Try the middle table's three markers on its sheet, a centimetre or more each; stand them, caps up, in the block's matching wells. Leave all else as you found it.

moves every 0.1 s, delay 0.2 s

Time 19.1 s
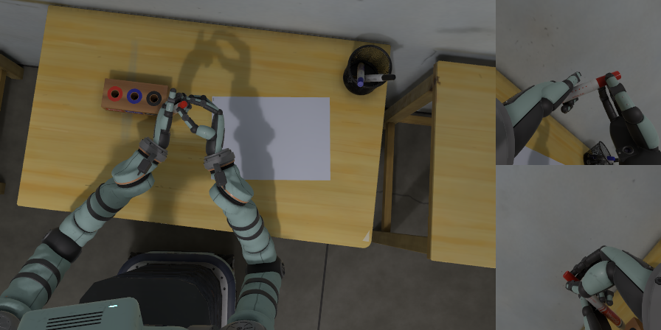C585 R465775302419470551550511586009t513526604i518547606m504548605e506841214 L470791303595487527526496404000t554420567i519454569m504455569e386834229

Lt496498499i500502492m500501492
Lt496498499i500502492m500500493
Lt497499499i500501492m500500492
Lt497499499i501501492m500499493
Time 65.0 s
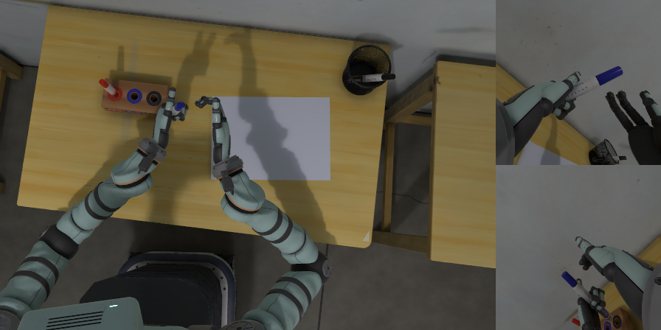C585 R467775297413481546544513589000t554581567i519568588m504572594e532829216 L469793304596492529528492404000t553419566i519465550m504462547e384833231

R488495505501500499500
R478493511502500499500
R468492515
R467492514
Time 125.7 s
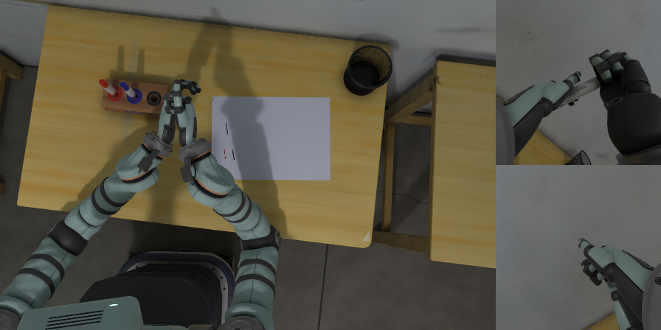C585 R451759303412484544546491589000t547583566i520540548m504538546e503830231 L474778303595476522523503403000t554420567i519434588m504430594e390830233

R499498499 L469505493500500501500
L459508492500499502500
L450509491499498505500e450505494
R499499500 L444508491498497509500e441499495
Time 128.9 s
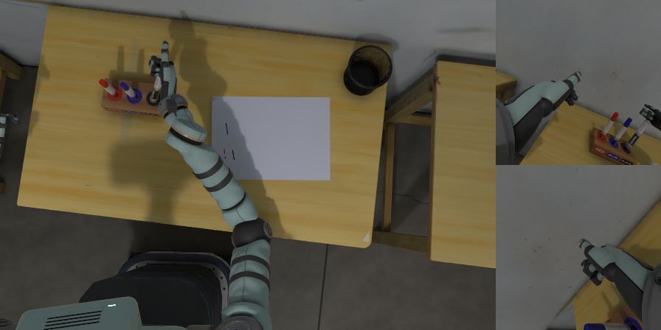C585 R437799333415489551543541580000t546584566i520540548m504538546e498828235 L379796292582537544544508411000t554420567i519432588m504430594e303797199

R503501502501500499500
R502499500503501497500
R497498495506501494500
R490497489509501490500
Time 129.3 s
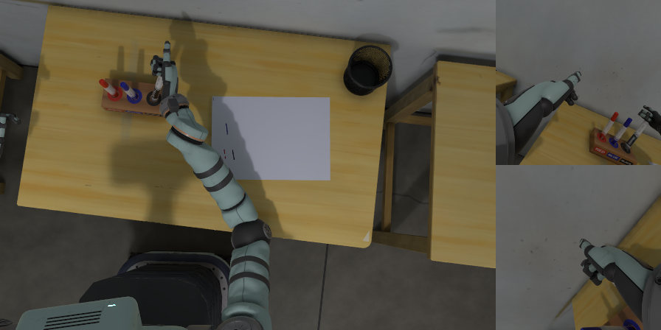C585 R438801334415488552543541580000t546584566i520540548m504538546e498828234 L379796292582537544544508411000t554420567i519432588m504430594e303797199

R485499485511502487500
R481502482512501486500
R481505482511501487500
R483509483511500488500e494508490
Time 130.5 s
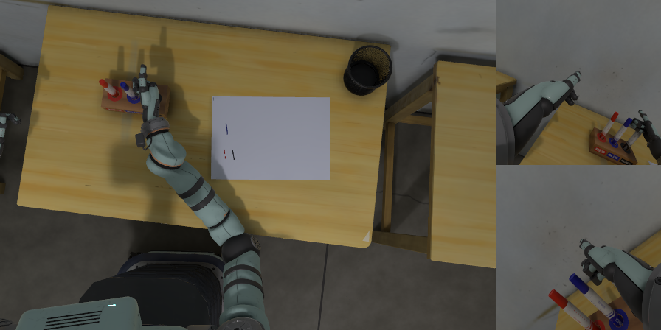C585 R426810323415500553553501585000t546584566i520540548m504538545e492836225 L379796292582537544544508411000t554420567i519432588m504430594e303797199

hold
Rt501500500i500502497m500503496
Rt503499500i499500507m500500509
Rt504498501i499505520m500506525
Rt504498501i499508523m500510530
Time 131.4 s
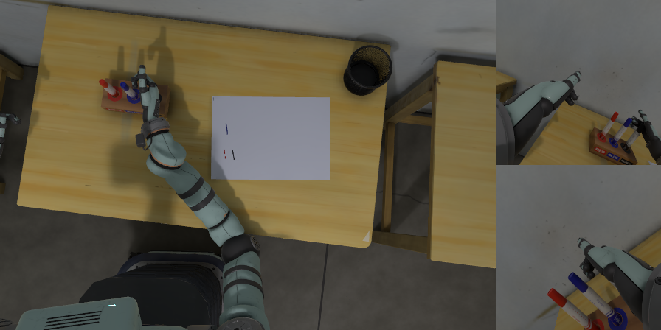C585 R426810323415500553553502585000t551582567i519545570m504546574e492836225 L379796292582537544544508411000t554420567i519432588m504430594e303797199

R502494498
R504486496
R507474495
R509462494e513488515
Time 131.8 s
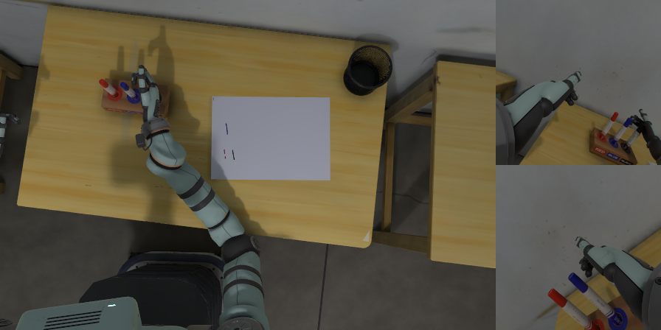C585 R426810323415500553553502585000t554580567i519550574m504550578e492836225 L379796292582537544544508411000t554420567i519432588m504430594e303797199

R518460490e521488514
R533467485500501500500e529494504
R544475479500502500500
R546480475500504500500
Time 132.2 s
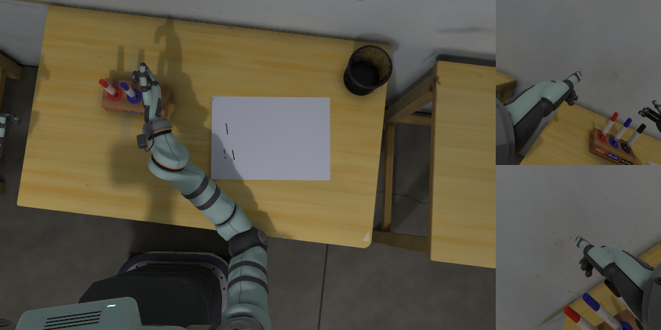C585 R431796321415501553553502585000t554580567i519550574m504550578e498832229 L379796292582537544544508411000t554420567i519432588m504430594e304797199

R546484472500505500500
R545486471500506500500e527506480
R544487471501507500500e526505480
R544488472501507500500e524504479
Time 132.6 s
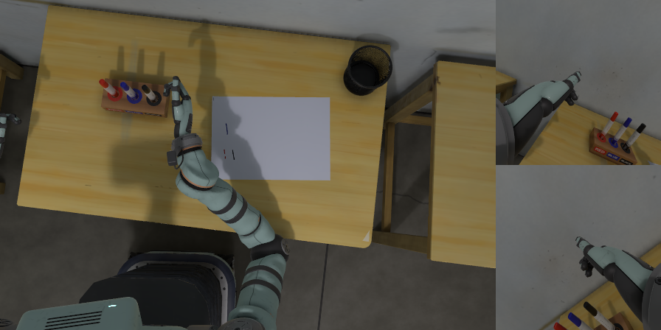C585 R450787310418501558558502582000t554580567i519550574m504550578e510834224 L379796292582537544544508411000t554420567i519432588m504430594e303797199

R538490476500505500500e520503482
R529491481500504501500e515501486
R518494488500503501500
R508497495
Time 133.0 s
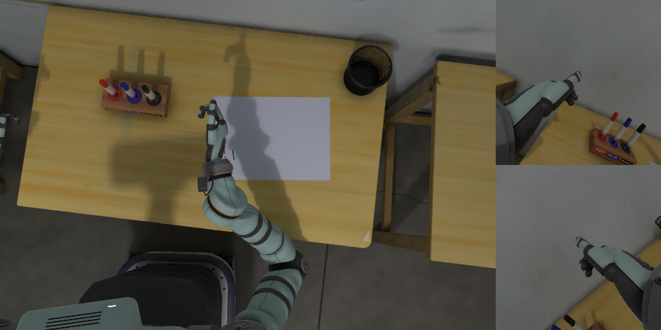C585 R468783299424501565565501576000t554580567i519550574m504550578e521836215 L379796292582537544544508411000t554420567i519432588m504430594e303797199

hold
hold
hold
hold
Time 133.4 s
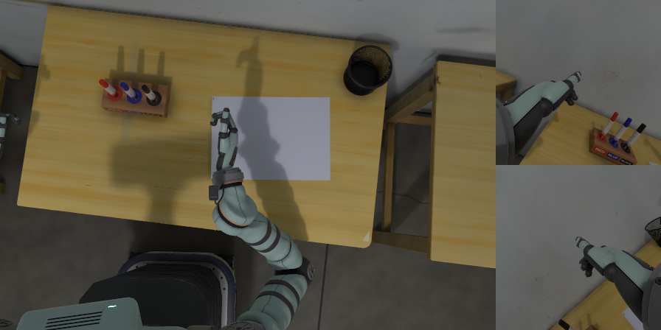C585 R473781296426501567567502574000t554580567i519550574m504550578e523836213 L379796292582537544544508411000t554420567i519432588m504430594e303797199

hold
hold
hold
hold
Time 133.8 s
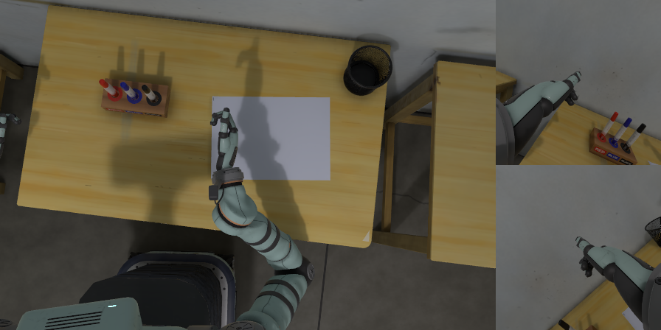C585 R473782296426501567567502574000t554580567i519550574m504550578e523836213 L379796292582537544544508411000t554420567i519432588m504430594e303797199

hold
hold
hold
hold
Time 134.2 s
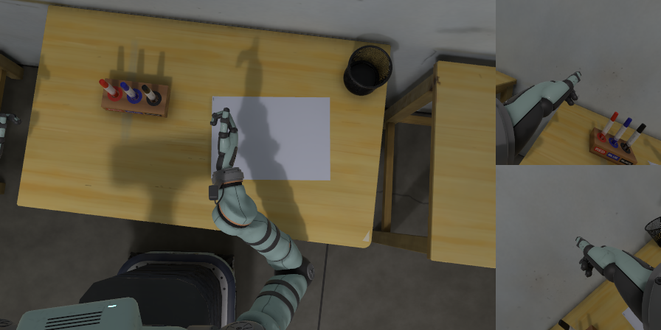C585 R473782296426501567567502574000t554580567i519550574m504550578e523836213 L379796292582537544544508411000t554420567i519432588m504430594e303797199

done
